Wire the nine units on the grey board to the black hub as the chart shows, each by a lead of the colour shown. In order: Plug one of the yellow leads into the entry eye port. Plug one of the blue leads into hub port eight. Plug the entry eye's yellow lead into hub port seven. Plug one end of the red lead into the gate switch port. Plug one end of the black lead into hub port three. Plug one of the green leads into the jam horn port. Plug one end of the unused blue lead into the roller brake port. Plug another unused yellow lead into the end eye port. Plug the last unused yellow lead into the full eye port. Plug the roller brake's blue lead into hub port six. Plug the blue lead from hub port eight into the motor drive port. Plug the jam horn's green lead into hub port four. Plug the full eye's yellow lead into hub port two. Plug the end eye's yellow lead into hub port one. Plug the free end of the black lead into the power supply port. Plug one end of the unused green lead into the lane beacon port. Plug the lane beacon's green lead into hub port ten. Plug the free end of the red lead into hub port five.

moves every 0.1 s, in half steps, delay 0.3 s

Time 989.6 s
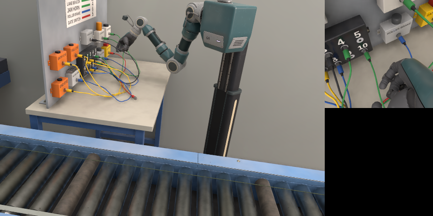C525 R449616678477576439434534567013t517528606i518567607m506544574r490540566l478539559e539624668

R536502439503462512500e548502504
R536504437505462514500e560492530
R536508437503462512500e562486545
R534512435504462511500e554486538
R529514432504462511500e545482537
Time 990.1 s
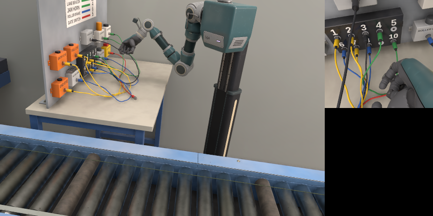C525 R459616663489577437412522542013t517528606i518567607m506544574r490540566l478539559e551625669

R527518428503462510500e535486524
R526524427503462510500
R521530426503462510500
R517534425503462510500e506494512
R513540427501462508500e498488529
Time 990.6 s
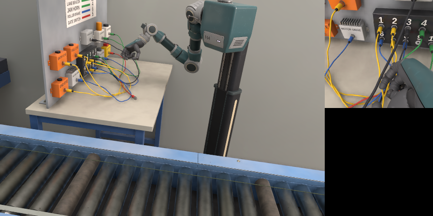C525 R467620646503579439401512511013t517528606i518567607m506544574r490540566l478539559e562622676

R511544430502462507500e487492523
R508548430502462507500
R505552428501460508500
R504558432500460507500
R503560440501464506500
